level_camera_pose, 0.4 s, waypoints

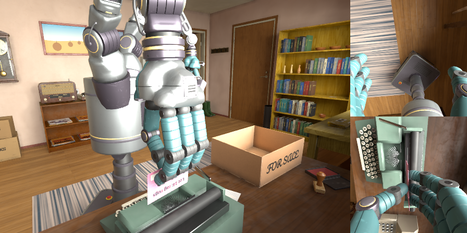R -18 220 421, 2 100 0, 67 -1 -74, 0, tips 0 -16 231, 37 10 234, 0 10 235, -37 11 234. L 121 162 1568, 0 100 0, 48 0 -88, 202, tips 0 120 232, 37 -117 234, 0 -117 234, -37 -117 234. Camera 495, 0 24 97, 100 2 0
R496555355502600500567499426000t500500500i500500500m500500500r500500500 L530541642500600500548500412202t500500500i500500500m500500500r500500500

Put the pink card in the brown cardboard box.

R519550385513599494585486450000t500507497i500497498m500496498r500497499
